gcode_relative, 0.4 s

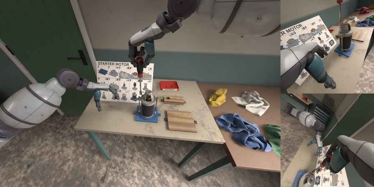R 638 49 384, 7 7 -100, 25 97 8, 9, tips 13 38 151, 24 79 155, 9 56 79. L 619 244 126, -18 -25 -95, -81 58 0, 111, tips 21 8 153, 34 -123 155, 9 -124 154. Base. Camera 206 7 611, 72 7 -69, 9 -100 0

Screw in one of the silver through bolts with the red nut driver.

T1 G91 G1 X0.6 Y-5.3 Z-0.5 A-0.2 B0.4 C34.0 S0.0
T2 G91 G1 X0.0 Y0.0 Z0.0 A0.0 B0.0 C0.0 S110.9
